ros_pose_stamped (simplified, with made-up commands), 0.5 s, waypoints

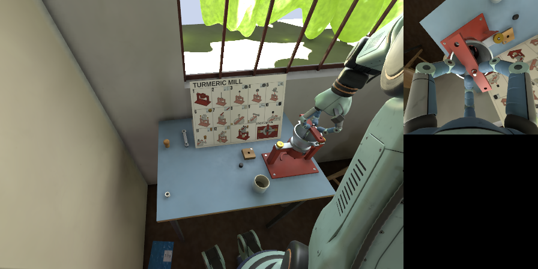R 296 -326 220, -1 10 -100, 95 30 2, 22, tips 0 -19 131, 21 12 132, -13 3 130. Base. Camera 49 183 676, 60 -23 -77, -35 -94 0
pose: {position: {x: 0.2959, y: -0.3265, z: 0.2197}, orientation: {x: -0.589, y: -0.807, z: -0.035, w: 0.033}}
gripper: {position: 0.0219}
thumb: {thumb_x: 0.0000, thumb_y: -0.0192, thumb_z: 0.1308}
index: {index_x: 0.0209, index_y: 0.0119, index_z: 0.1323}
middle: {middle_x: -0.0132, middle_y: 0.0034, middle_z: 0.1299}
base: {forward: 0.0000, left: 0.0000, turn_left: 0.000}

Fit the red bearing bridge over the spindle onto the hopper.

pose: {position: {x: 0.2969, y: -0.3269, z: 0.2089}, orientation: {x: -0.589, y: -0.807, z: -0.036, w: 0.033}}
gripper: {position: 0.0072}
thumb: {thumb_x: 0.0000, thumb_y: -0.0166, thumb_z: 0.1288}
index: {index_x: 0.0106, index_y: 0.0052, index_z: 0.1269}
middle: {middle_x: -0.0066, middle_y: 0.0053, middle_z: 0.1268}
base: {forward: -0.0001, left: -0.0001, turn_left: 0.000}
